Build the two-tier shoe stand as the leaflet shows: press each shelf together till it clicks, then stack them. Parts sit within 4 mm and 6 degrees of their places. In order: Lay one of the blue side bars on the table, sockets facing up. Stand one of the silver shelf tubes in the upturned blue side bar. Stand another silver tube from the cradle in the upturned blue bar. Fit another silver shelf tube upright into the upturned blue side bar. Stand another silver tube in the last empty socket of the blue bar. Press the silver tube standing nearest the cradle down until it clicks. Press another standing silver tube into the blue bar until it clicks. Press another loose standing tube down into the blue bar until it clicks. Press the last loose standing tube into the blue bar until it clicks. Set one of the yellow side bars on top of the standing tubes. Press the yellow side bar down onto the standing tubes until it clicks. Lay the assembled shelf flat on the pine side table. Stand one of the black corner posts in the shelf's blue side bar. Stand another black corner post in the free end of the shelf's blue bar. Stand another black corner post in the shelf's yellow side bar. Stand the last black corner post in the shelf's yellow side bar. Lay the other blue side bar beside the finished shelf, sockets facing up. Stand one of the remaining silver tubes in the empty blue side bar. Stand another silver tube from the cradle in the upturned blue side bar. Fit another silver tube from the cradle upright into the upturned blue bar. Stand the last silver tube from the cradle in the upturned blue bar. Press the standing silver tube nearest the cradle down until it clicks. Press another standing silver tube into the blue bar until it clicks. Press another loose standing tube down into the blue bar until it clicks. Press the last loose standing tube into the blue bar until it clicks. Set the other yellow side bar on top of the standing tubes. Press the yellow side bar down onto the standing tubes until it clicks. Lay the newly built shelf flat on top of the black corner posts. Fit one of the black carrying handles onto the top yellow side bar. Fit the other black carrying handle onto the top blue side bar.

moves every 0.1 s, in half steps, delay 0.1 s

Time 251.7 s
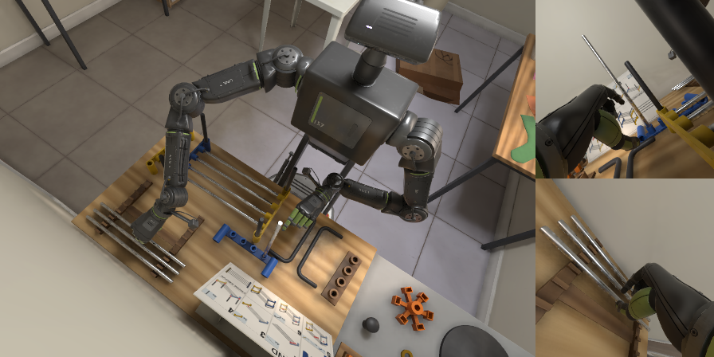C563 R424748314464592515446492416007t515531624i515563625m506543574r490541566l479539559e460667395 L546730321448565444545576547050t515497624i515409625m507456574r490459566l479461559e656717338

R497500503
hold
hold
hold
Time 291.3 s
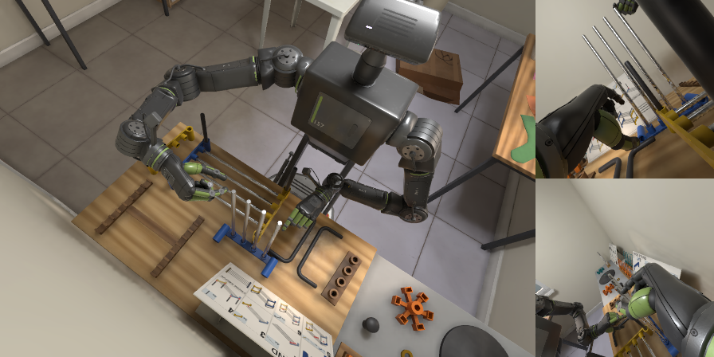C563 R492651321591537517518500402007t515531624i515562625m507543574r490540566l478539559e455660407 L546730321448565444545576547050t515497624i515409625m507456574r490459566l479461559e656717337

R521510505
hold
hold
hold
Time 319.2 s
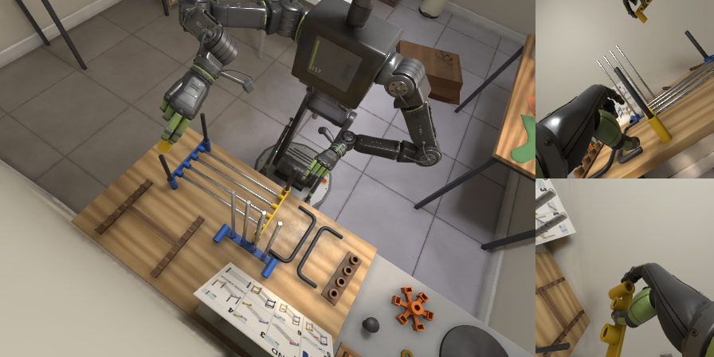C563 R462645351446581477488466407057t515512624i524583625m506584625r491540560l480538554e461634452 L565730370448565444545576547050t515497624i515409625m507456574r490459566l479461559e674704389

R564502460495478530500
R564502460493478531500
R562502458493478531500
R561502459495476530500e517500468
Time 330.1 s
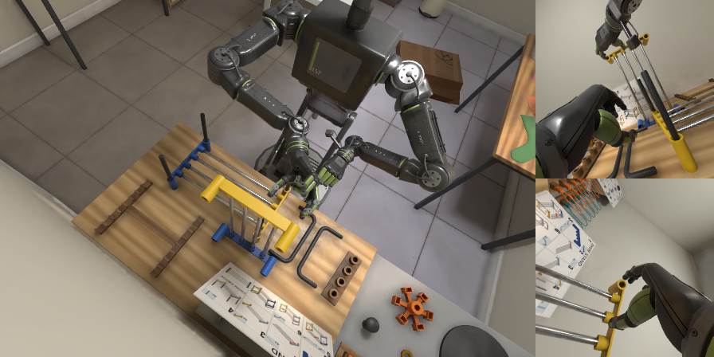C563 R531662316440509420578485440082t515499625i524595626m506595626r490540566l478539559e484650418 L569718355440561448528576558026t515482624i515427626m507456574r490459566l479461559e654678350

R444494561502516468500 L518428420519490529500t500491500i500506500
R446494559502516468500 L518428420519490529500i500503500
R447494561504516469500e463504543 L514426424516490529500t501489497i502514496m500500499r500500499l500499499
R447494561504518469500e466502543 L508422430513488529500t500496500i500503500m499500501r500501500l500499500
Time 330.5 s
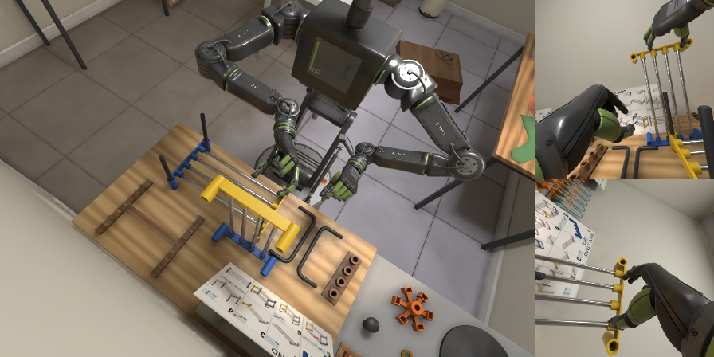C563 R519662329436526428565468431082t515499625i524595626m506595626r490540566l478539559e475654427 L572703337431555452507571570011t515472624i515435625m507456574r490459566l479461559e670665354

R446492559502518468500e466504546 L499416435508488529500t501489497i502511497m499500500r500500499l500500499
R446494559502516468500 L492410442503488527500t502476491i504521491m500500497r500500497l500500498e497476497
R444496561504516469500 L483410450501486527500t499503501i499495501m500500501r500500501l500500501e483482485
R444490561502518468500 L477404455495484527500t499509503m500500501e472484476
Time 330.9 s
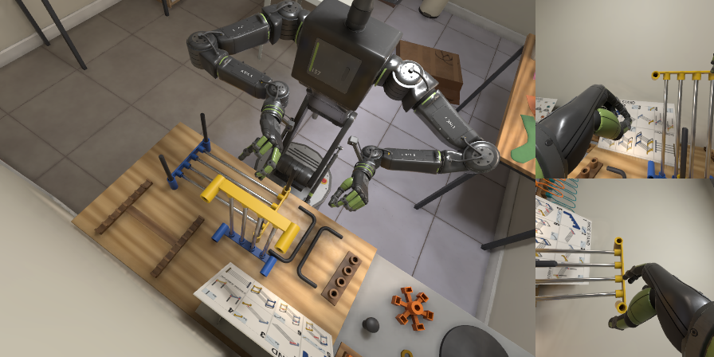C563 R507662342436543437546456423082t515499625i524595626m506595626r490540566l478539559e467654438 L571684323425542448486566574000t516459621i517449622m506456572r490460564l478461558e674659356

R443498559502518468500 L473410460494484525500m500500502e463492472
R446494559504516469500 L473404462494484525500e456488470
R446494559504516469500 L473402471498484527500e447486470
R444492561502516468500 L471398481502482528500e439482467
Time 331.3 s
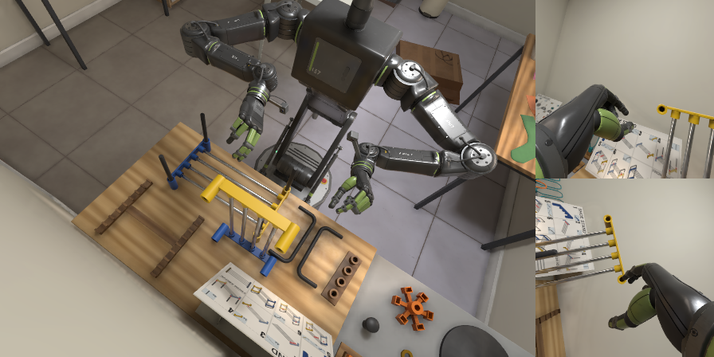C563 R495662355441560446525450417082t515499625i524595626m506595626r490540566l478539559e461654450 L566664313425525438465564568006t515468624i515438625m506456575r490460566l478461560e667656350

R443494562502516468500 L469398488506480527500
R444496561504516469500 L463398493511480526500
R443494559504516469500 L453402494518486525500e413468469
R443496559502516468500 L441412492523492522500
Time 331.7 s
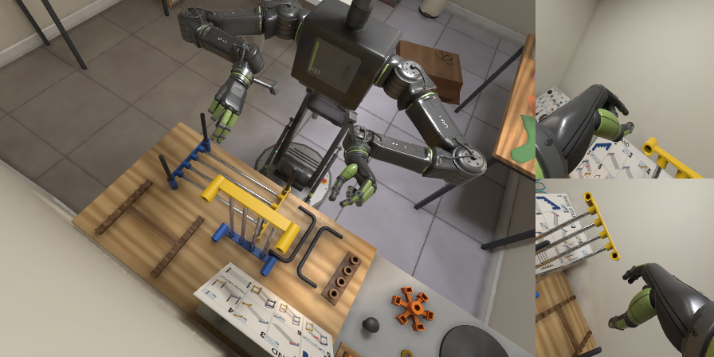C563 R483662368451574454502449414082t515499625i524595626m506595626r490540566l478539559e457654466 L558642310430515430444550566006t515469624i515438625m506456575r490460566l478461560e653651343

R444496561502518468500 L424432495528496518500
R446496559504516469500 L412462500531498515500e390478488
R446494556504516469500 L409502508531498512500e394488495
R449494554502514470500 L412538517529498508500e398506502
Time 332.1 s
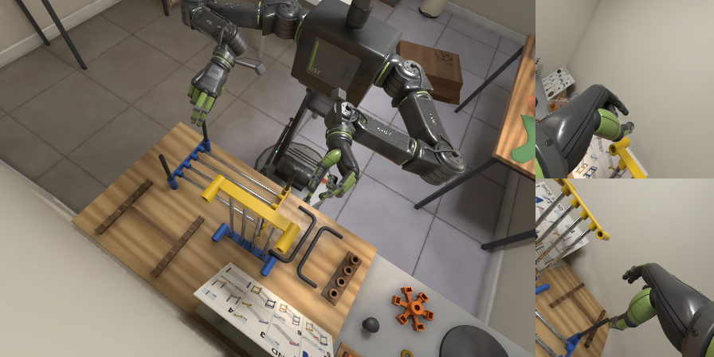C563 R471662380466585461479453414082t515499625i524595626m506595626r490540566l478539559e456652483 L541630309430521431437527572007t515469624i515438625m506456575r490460566l478461560e631645339

R462494544502512476500 L414554520528498504500e399518510
R475496532502508484500 L417558520528498504500e405522515
R488496514502504493500 L419558519528498504500e413522518
R498498504 L426554515524498502500
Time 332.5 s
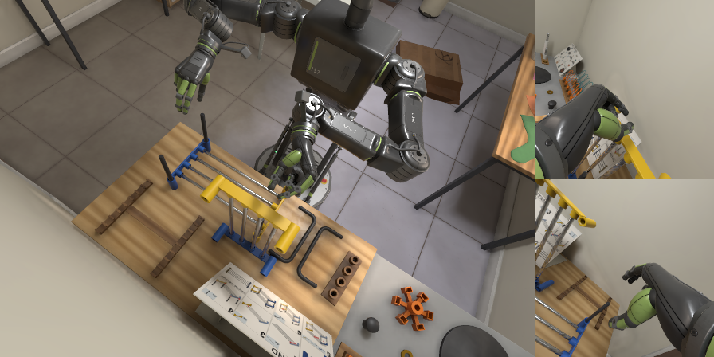C563 R463661389477591465465458416082t515499625i524595626m506595626r490540566l478539559e457650495 L521643313431533436435509575007t515469624i515438625m506456575r490460566l478461560e609647341

L445542503516498502500
L465530492
L485514492501500501500
hold
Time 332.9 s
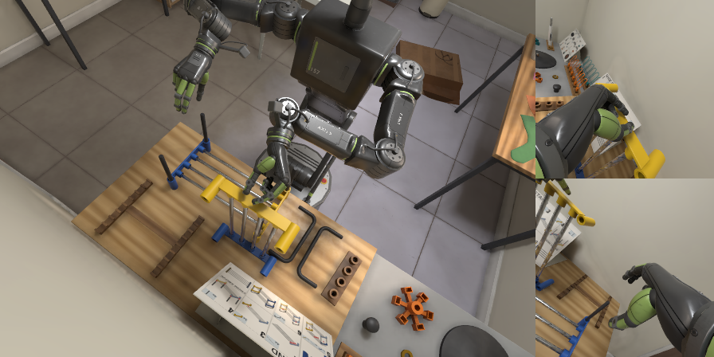C563 R463662389477591465465459416082t515499625i524595626m506595626r490540566l478539559e458650496 L509652313431538438434501575007t515469624i515438625m506456575r490460566l478461560e597652345

hold
hold
L503498500
hold
R504498499 L504498499
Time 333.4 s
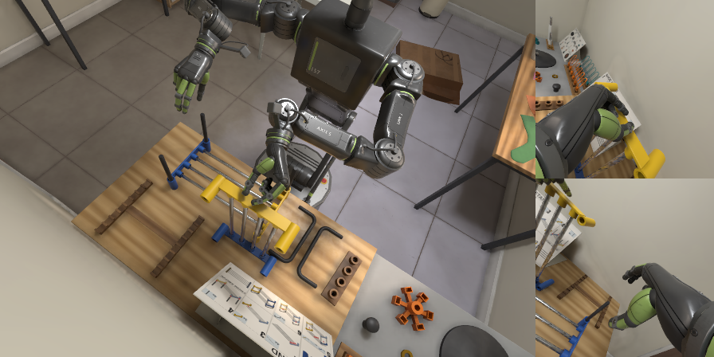C563 R463661389477591465465459416082t515499625i524595626m506595626r490540566l478539559e458650496 L509652313431538439434500575007t515469624i515438625m506456575r490460566l478461560e596652345

L504496499
R504498499
hold
hold
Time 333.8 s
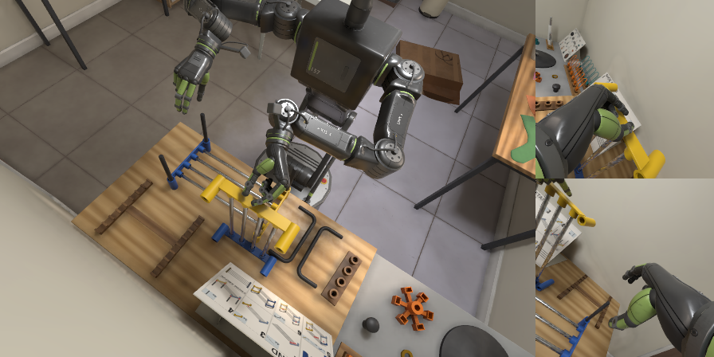C563 R463662389477591465465459416082t515499625i524595626m506595626r490540566l478539559e457650495 L509652312431538439434501575007t515469624i515438625m506456575r490460566l478461560e596652345

L504504502
L506512503
L506512503
L504508502
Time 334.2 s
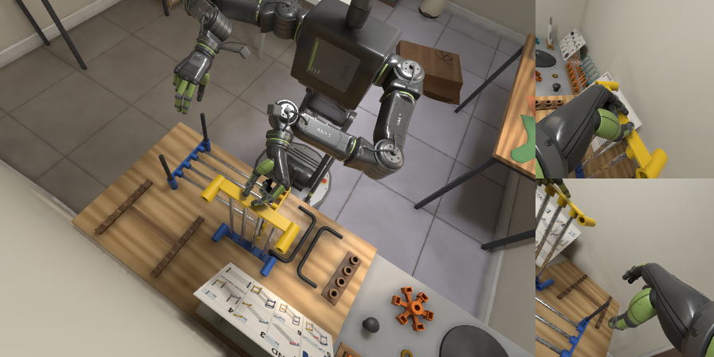C563 R463662389477591465465459416082t515499625i524595626m506595626r490540566l478539559e457650495 L510654313431538439434501575007t515469624i515438625m506456575r490460566l478461560e597653345

L504510502
L504514502
L503522500
L504530499
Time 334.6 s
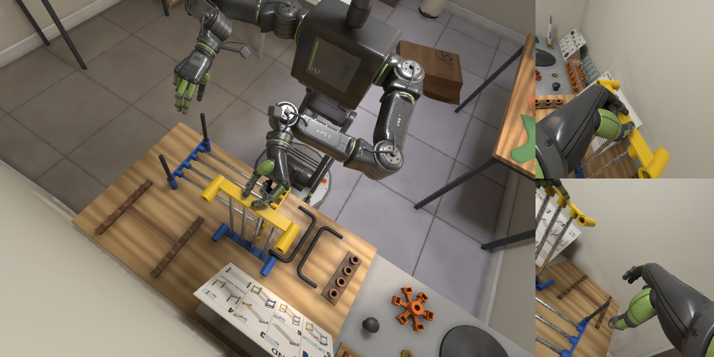C563 R464661389477591465465459416082t515499625i524595626m506595626r490540566l478539559e457650495 L510655313431537438434501575006t517469624i516438625m506456575r490460566l478461560e597654345

L504540499t497501500
L503546497
Lt495500500i498498501
L500544497t493500500i496497501
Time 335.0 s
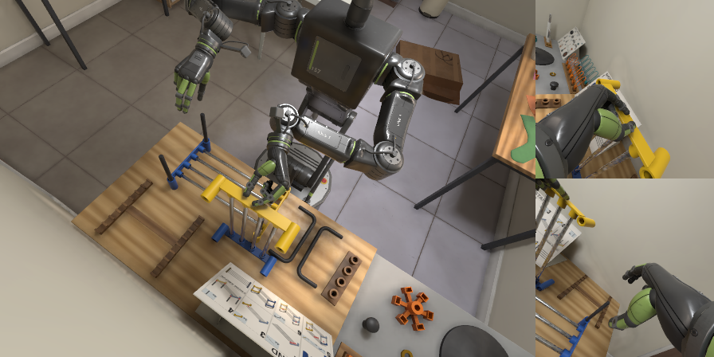C563 R464661389477591465465459416082t515499625i524595626m506595626r490540566l478539559e457650495 L511656314430534437434501575006t519469624i518439625m506456574r490460566l478461560e598656345

hold
Lt491501500
Lt490501500i495497501
Le500522503
L499546496t489501499i494496500
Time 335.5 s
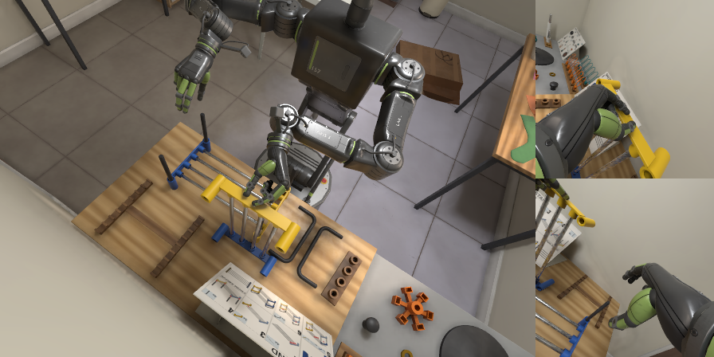C563 R464661389477591465465459416082t515499625i524595626m506595626r490540566l478539559e457650495 L511656314430533437434502575006t519469625i518439626m506456574r490460566l478461560e598656345

L497548494t488501499
Lt488501499i494495500
Lt488501499i494496500
Lt487501499i493496500
R497500494 L499548493t487501499i493496500
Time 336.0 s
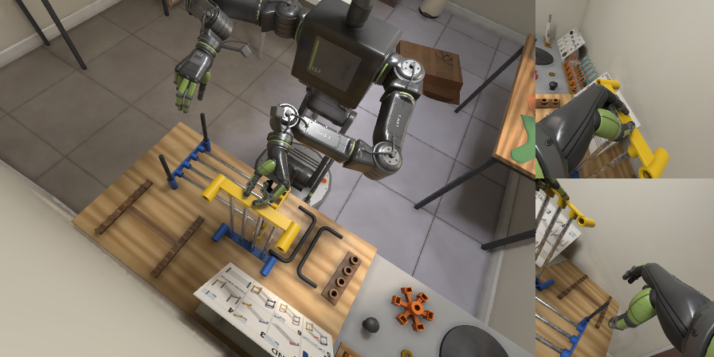C563 R464661390477591465465458416082t515499625i524595626m506595626r490540566l478539559e457651495 L510656314430533437434502575006t518469624i517438625m506456574r490460566l478461560e597658345

R484500504 L499538493t487501499i493496500
R468500516 L499528493t487501499i493496501
R451502530 L497518494t487501499i493495501
R439500541 L497508494
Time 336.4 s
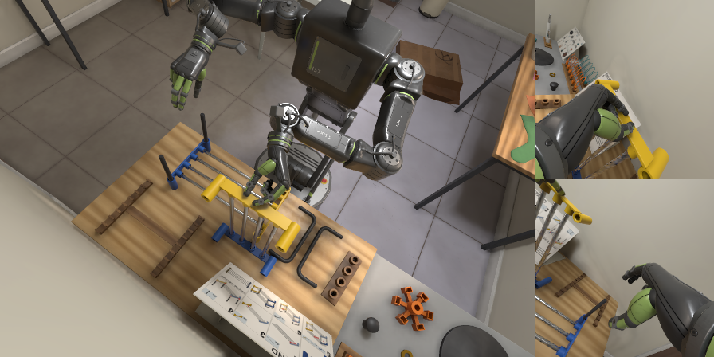C563 R459661392477591465465458416082t515499625i524595626m506595626r490540566l478539559e458650499 L510655313430535438434501575006t516469624i515439625m506456574r490460566l478461560e597657345

R439498546 L500496497506500495500
R443496545 L504486499t488502499
R456498535 L510478505i498502499
R472498526499500501500 L518474513t494501500i500504499
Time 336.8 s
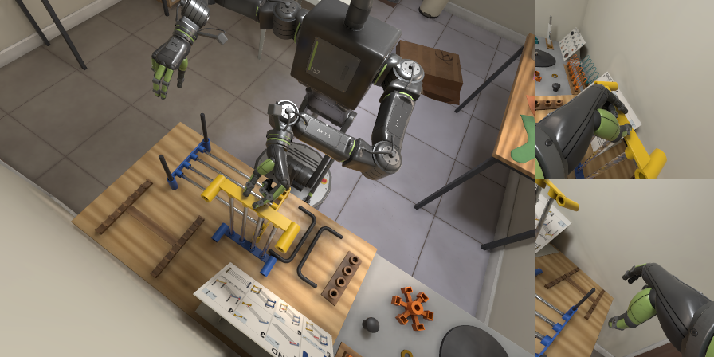C563 R446662402477591465465459416082t515499625i524595626m506595626r490540566l478539559e463649512 L510653313431538439434500575010t508470624i514433627m506456575r490460566l478461560e596656345

R488496514 L529470522t501500500i500504499
R500498506 L537468531t509499501
L539474530t510499501i500501500
R503498500 L530482524e510490496
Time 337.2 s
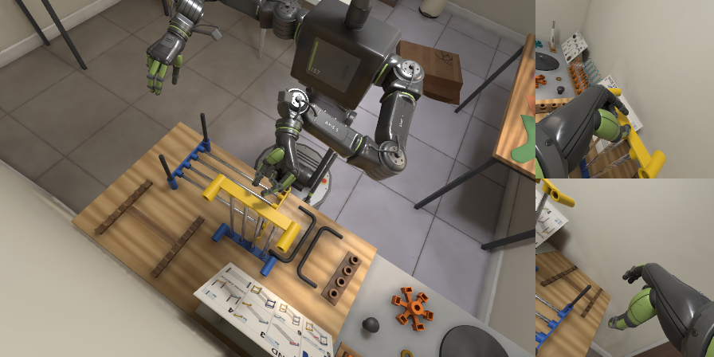C563 R443662404477590464465458416082t515499625i524595626m506595626r490540566l478539559e465648516 L516647318431538439434501575008t510470624i515437626m506456574r490460566l478461560e599653344

L518488513e506490497
Lt501500500
hold
hold
